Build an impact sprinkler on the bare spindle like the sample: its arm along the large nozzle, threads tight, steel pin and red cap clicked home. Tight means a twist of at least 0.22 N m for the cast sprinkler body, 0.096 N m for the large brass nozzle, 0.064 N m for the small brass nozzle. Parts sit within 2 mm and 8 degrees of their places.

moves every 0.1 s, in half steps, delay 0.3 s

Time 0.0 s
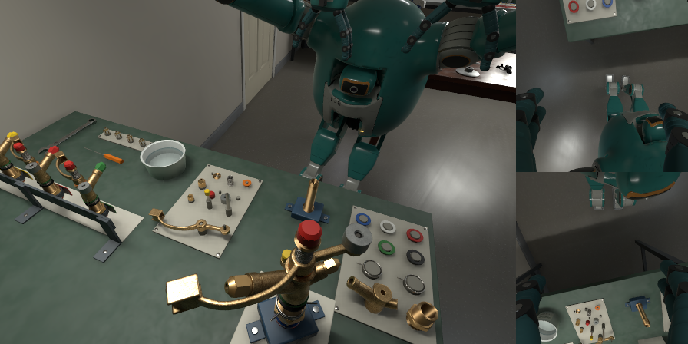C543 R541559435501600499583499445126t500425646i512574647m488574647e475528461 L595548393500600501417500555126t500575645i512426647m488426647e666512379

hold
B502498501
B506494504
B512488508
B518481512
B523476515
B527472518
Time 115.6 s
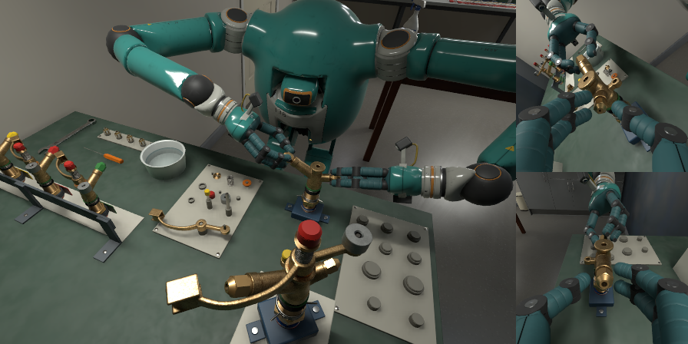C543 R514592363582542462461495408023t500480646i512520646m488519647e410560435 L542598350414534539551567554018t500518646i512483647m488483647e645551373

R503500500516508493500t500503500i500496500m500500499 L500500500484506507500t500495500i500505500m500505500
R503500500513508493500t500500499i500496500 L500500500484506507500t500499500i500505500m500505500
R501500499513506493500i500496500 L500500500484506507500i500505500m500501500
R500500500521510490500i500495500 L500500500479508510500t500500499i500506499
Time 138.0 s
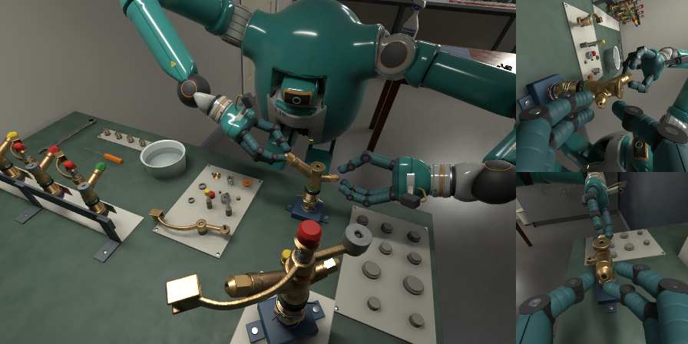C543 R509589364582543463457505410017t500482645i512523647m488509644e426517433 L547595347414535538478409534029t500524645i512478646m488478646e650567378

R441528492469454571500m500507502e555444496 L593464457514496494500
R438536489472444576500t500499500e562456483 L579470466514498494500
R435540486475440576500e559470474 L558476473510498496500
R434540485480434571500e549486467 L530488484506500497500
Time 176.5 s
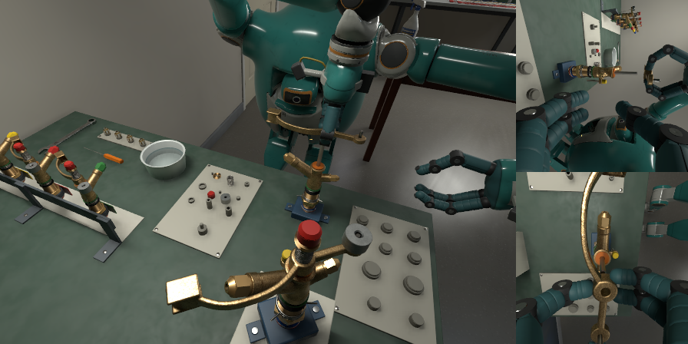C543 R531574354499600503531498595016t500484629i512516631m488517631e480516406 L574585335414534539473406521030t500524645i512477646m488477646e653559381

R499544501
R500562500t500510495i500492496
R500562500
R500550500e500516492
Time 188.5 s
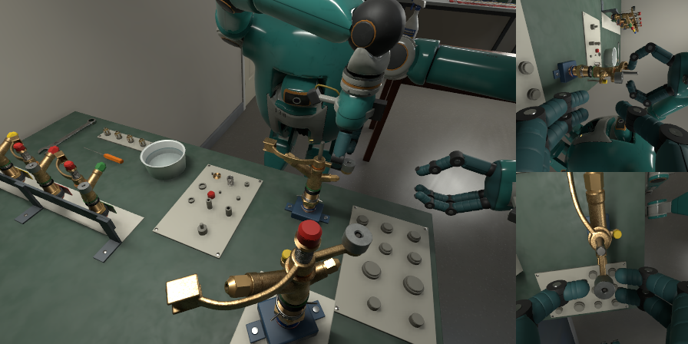C543 R538583351504600501547497588025t500479629i512521630m488521631e485520404 L575585335414534539473406521030t500524645i512477646m488477646e653559381

R410506562500538503500
R411516561501538501500
R415534554503538503500e436480547
R424550545503538503500e449488537
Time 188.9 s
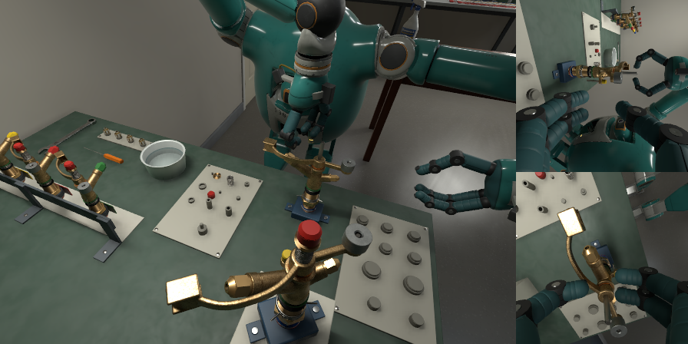C543 R520581362503600501569497572026t500478629i512521630m488521631e464509413 L574585335414534539473406521030t500524645i512477646m488477646e653559381

R432566534503538503500
R439580524501538501500
R445592516500538503500
R451594510500538503500e472538486
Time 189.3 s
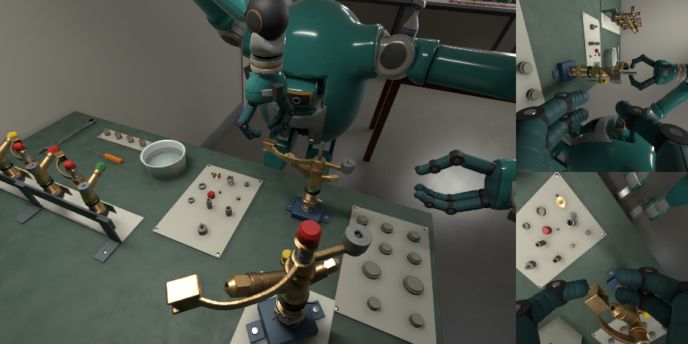C543 R501587374502600500587498549026t500478629i512521630m488521631e449504424 L574585335414534539473406521030t500524645i512477646m488477646e653559381

R453594507500538503500e475544480
R458588503500538503500
R466572500500534503500
R475558500499526501500
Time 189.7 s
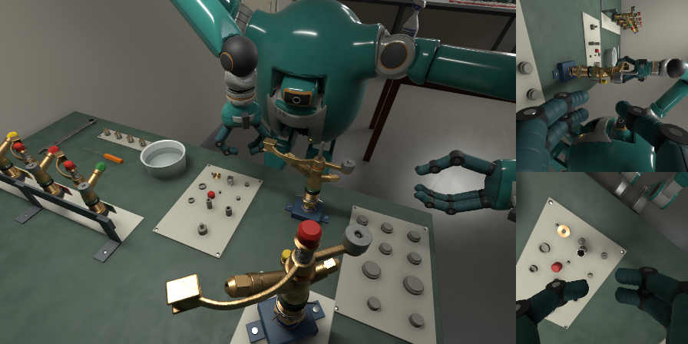C543 R489606378501600500598499522026t500478629i512521630m488521631e442510423 L575585335414534539473406521030t500524645i512477646m488477646e653559381

R484532499499514501500
R494510500500504500500
hold
hold
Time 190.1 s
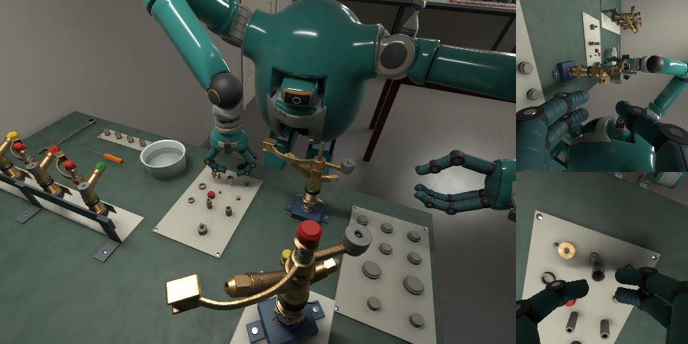C543 R481623378500600500600500497026t500478629i512521630m488521631e441516419 L574585335414534539473406521030t500524645i512477646m488477646e653559381

R500524500
R499544501
R499536501
R500514500
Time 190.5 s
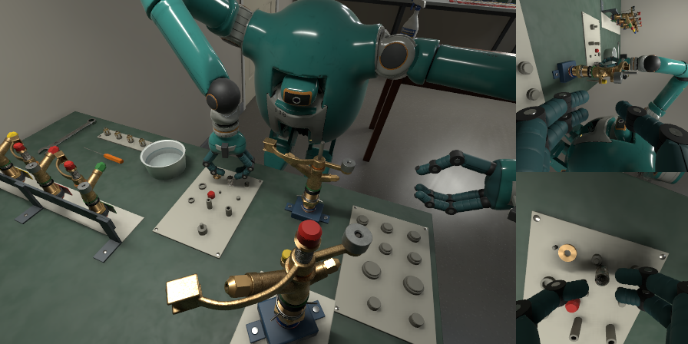C543 R480624378500600500600500496026t500478629i512521630m488521631e441518418 L574585335414534539473406521030t500524645i512477646m488477646e653559381

hold
R500502500
hold
hold
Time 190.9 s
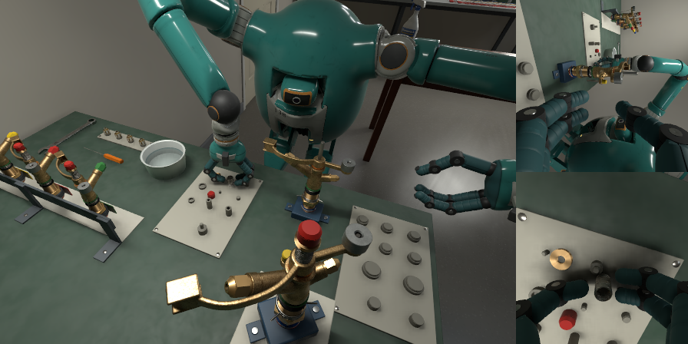C543 R480631378500600500600500496026t500478629i512521630m488521631e441520416 L574585335414534539473406521030t500524645i512477646m488477646e653559381

Rt500504500i500496500m500495499
R501502501t500505500i500495500
Rm500495499
Rt500503500i500495500m500495500
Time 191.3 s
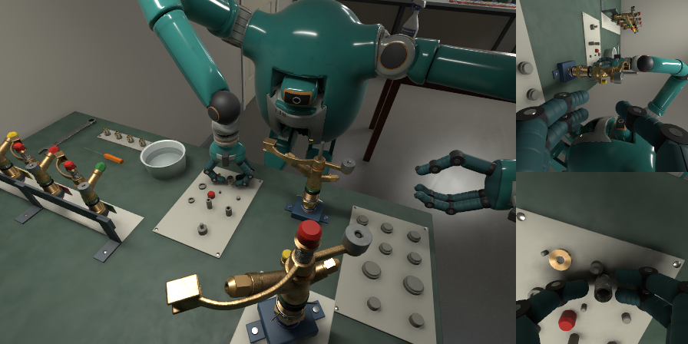C543 R480631378500600500600500496025t500478629i512521630m488520631e441520416 L574585335414534539473406521030t500524645i512477646m488477646e653559381

Rt500502500i500495500m500495500
Rt500503500i500495500
Rt500503500i500495500m500495500
Rt500499500i500495500m500501500
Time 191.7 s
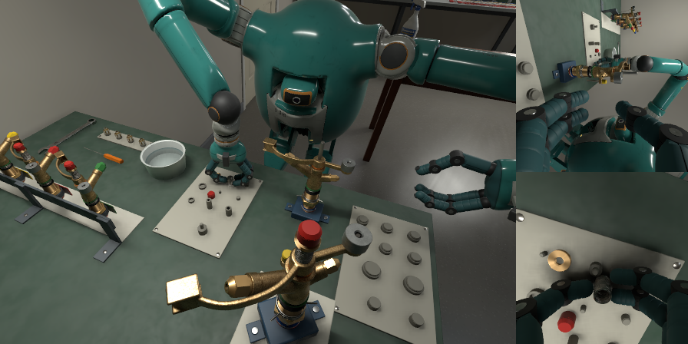C543 R480631378500600500600500496014t500483629i512514630m488514630e442521416 L574585335414534539473406521030t500524645i512477646m488477646e653559381

Ri500495500
Ri500495500m500501500
R500492500t500503499i500500499m500498499
R501480499t500504499i500500499m500496499
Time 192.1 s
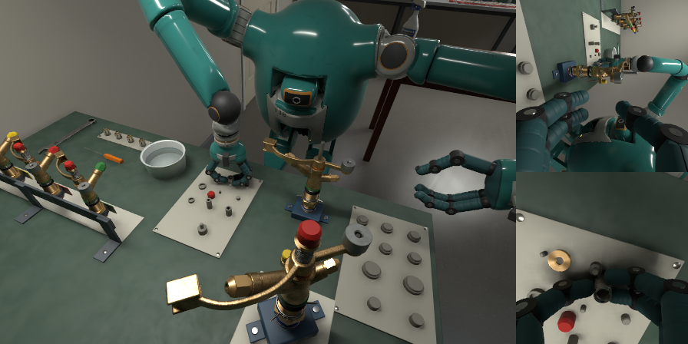C543 R480631378500600500600500496011t500484630i512510631m488513631e442520416 L574585335414534539473406521030t500524645i512477646m488477646e653559381

R510454499500490500500
R521430499500478500500i500499499
R530412499500468500500
R538402499500460500500
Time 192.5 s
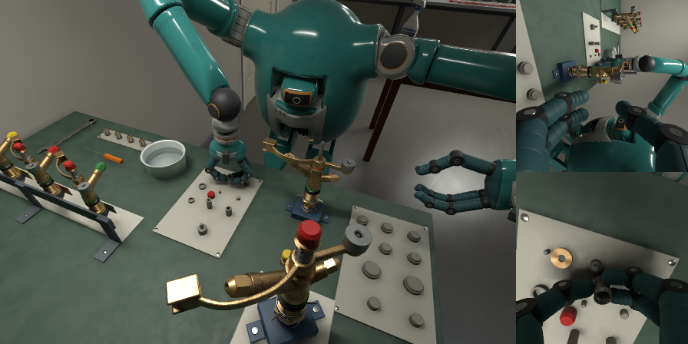C543 R480628378500600500600500497009t500484629i512508630m488513631e441520417 L574585335414534539473406521030t500524645i512477646m488477646e653559381

R547400499500458500500t500503499m500496498
R554402494501456499500i500498500
R559406491501456499500t500504498
R565412486500456500500m500495497
